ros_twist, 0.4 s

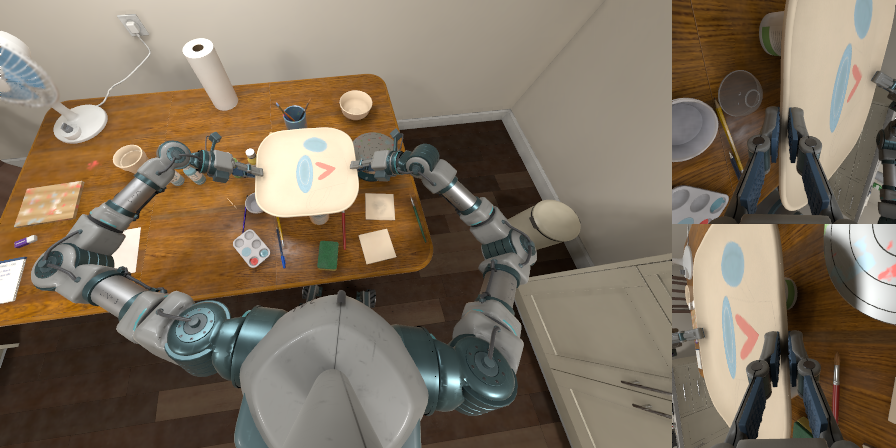R 565 -4 163, 27 75 -60, 12 -65 -75, 7. L 502 309 160, 28 -70 -65, 12 -65 75, 7. Base. Camera 125 11 779, 35 4 -93, 12 -99 0

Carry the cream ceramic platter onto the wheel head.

right_twist: {linear: {x: 0.108, y: -0.197, z: -0.007}, angular: {x: 0.00, y: 0.00, z: -0.10}}
right_gripper: {position: 0.000}
left_twist: {linear: {x: 0.144, y: -0.189, z: -0.007}, angular: {x: 0.00, y: 0.01, z: -0.12}}
left_gripper: {position: 0.000}
cmd_vel: {linear: {x: 0.000, y: 0.000}, angular: {z: 0.000}}
